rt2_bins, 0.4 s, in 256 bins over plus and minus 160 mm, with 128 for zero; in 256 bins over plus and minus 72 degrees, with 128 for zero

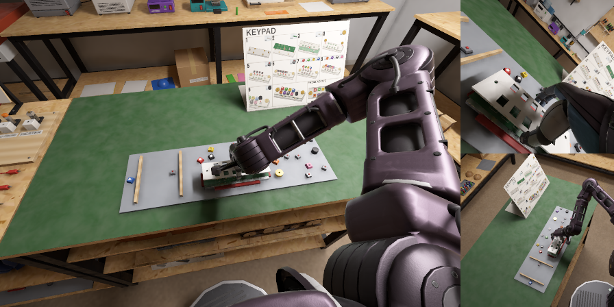R 429 -188 57, 0 -1 -100, 97 -24 0, 53, tips 13 5 104, 20 71 105, 5 71 105, -9 35 47, -18 35 42. Base. Head -24 52. Camera 120 -33 558, 57 -25 -78, -40 -92 0

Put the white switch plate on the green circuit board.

0 128 128 125 126 129 128 132 128 128 128 128 128 128 128 128 128 128 128 128 128 128 128 128 128 128 128 128
